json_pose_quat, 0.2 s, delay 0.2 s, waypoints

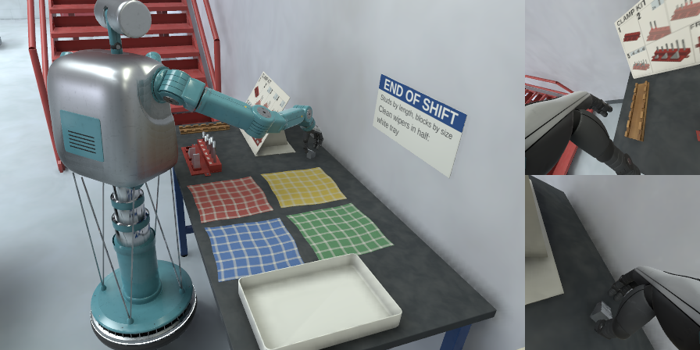R 586 -544 44, 0 0 -100, 95 -32 0, 48, tips 15 15 124, 21 78 125, 4 78 125. L 473 98 189, 0 0 -100, -100 0 0, 96, tips 15 12 123, 21 -106 124, 4 -106 125. Base. Camera -1008 -1069 834, 79 38 -49, 44 -90 2
{"right": {"position": [0.586, -0.544, 0.044], "rotation": [0.002, -0.811, -0.585, 0.000], "gripper": 0.048, "thumb": [0.015, 0.015, 0.124], "index": [0.021, 0.078, 0.125], "middle": [0.004, 0.078, 0.125]}, "left": {"position": [0.473, 0.098, 0.189], "rotation": [0.000, 0.707, -0.707, 0.000], "gripper": 0.096, "thumb": [0.015, 0.012, 0.123], "index": [0.021, -0.106, 0.124], "middle": [0.004, -0.106, 0.125]}, "base": [0.000, 0.000, 0.000]}

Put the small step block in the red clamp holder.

{"right": {"position": [0.587, -0.545, 0.028], "rotation": [0.001, -0.808, -0.589, 0.000], "index": [0.021, 0.077, 0.125], "middle": [0.004, 0.079, 0.125]}}
